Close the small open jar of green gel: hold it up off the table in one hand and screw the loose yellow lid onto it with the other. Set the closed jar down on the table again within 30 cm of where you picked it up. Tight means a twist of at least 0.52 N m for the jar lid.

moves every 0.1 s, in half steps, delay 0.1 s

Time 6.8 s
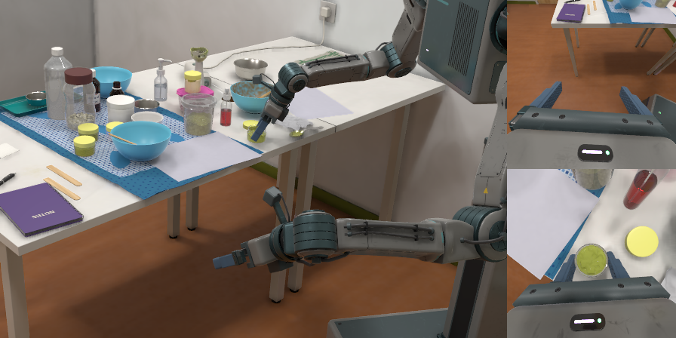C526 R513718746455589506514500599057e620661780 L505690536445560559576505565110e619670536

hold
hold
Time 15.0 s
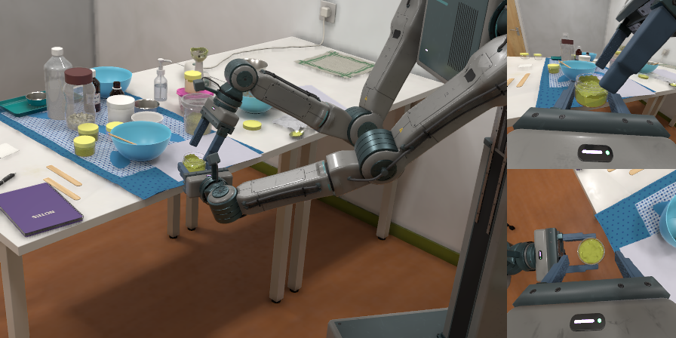C526 R478689651458589481458500591087e581679680 L473699652458500591591500542057e579663601

R539462578509468497500
R534484589512460496500
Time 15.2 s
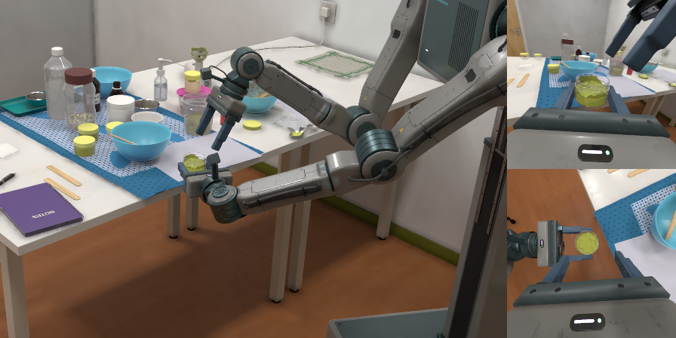C526 R482684657460589479451498587087e581680684 L473699652458500591591500542057e579663601

R530498591514456497500
R530506591514456497491
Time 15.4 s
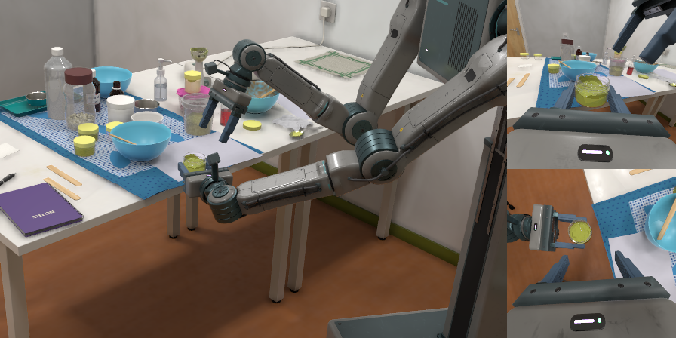C526 R485683665464591478440496580087e579681692 L473699652458500591591500542057e579663601

R530510591514456497500
R527516591512456496500
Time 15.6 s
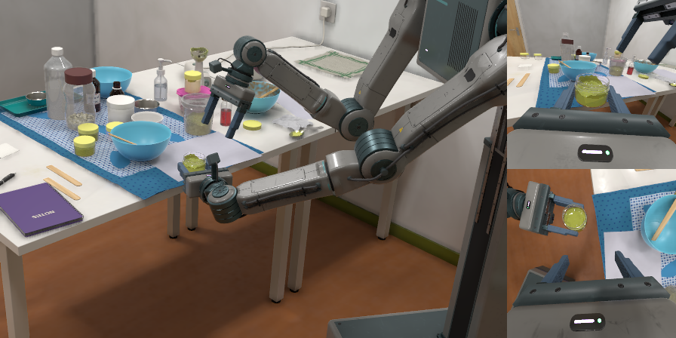C526 R487684673467592477430493571087e579682702 L473700652458500591591500542057e579663601

R527520591512456496500
R525526592512458496500
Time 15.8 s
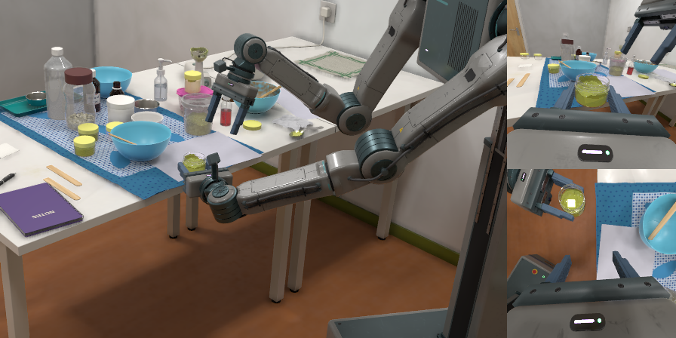C526 R489686681471593477421491560078e579682712 L473699652458500591591500542057e579663601

R526528590514458497500
R525528592513456499500
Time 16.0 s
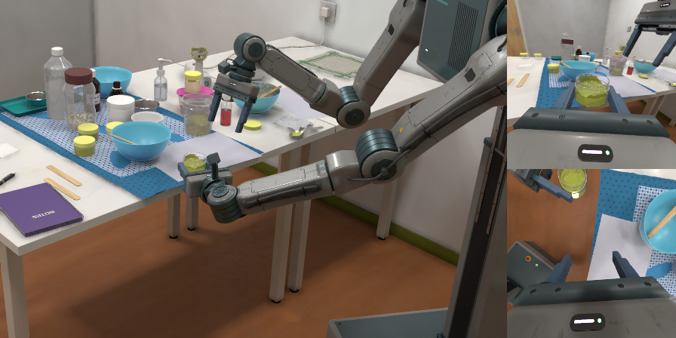C526 R491688690476594477414490549078e580681723 L473700652458500591591500542057e579663601

R526526590513456499500 L504496498
R525524592514456497500
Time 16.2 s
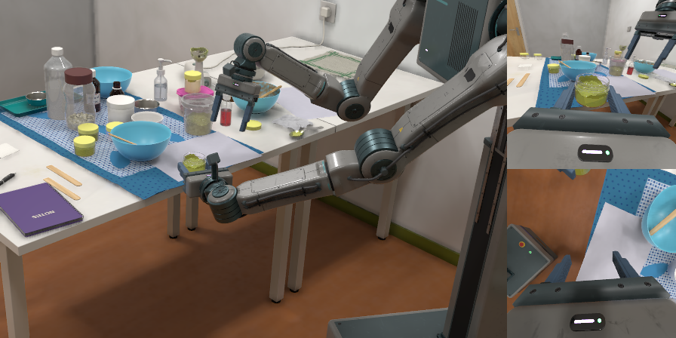C526 R493691698479595477408488536078e582680733 L473700652458500591591500542057e579663601

R526522590514456497500
R525522592514456497500
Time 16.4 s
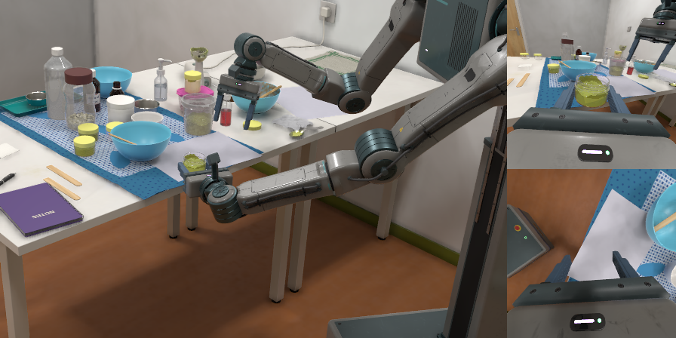C526 R495694706483596479403488523078e583677742 L473699652458500591591500542057e579663600

R526522593514458497500
R526518593512458496500
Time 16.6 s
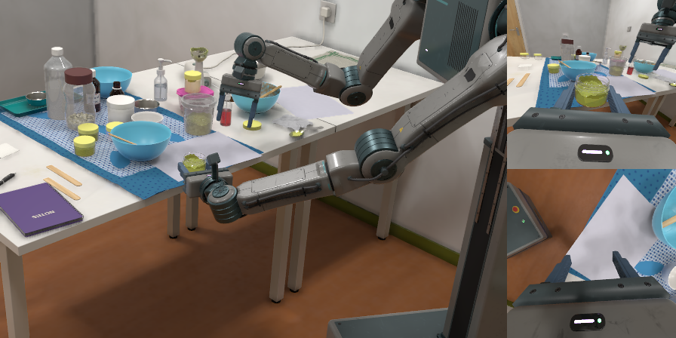C526 R497696714486597481401488509078e585675750 L473700652458500591591500542057e579663600

R528516594512456496500
R527514596514456497500
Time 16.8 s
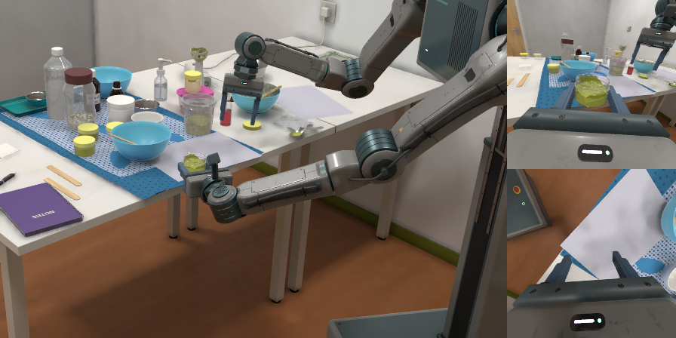C526 R500698723490598483401489495078e587671757 L473700652458500591591500542057e579663600

R527512596513456499500
R527510596513458499500
